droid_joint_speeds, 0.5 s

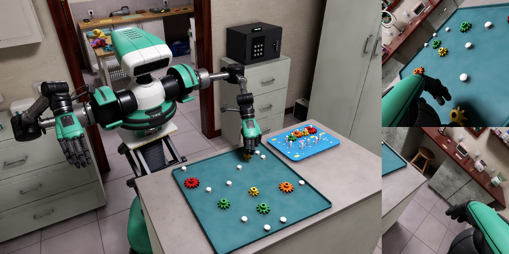R joints 105 100 -51 126 -84 95 -149, 359 -381 1148, 0 -1 -100, 100 -8 0, 96, tips 15 -12 123, 21 106 124, 4 106 125, -13 107 122, -28 104 102. L joints 75 83 -66 124 78 -55 15, 475 256 923, 1 0 -100, -88 47 -1, 36, tips 15 -21 125, 24 -72 125, 7 -72 125, -10 -40 66, -21 -39 59. Torso joints 212. Base. Camera 1177 -467 1665, -72 45 -52, 57 82 -7

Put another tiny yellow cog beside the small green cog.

[0.00, 0.00, 0.00, 0.00, 0.00, 0.00, 0.00, 0.00, 0.000, 0.000, 0.000, 0.000, 0.000, 0.000, 0.000, 0.000, 0.000, 0.000, 0.000, 0.000, 0.000, 0.000, 0.000, -0.09, 0.00, -0.05, -0.01, -0.09, 0.11, 0.01, 0.80, 0.000, -0.018, 0.001, -0.002, 0.020, 0.002, 0.000, 0.016, 0.002, 0.000, 0.000, 0.000, 0.000, 0.000, 0.000, 0.000, 0.000, 0.000, 0.000]
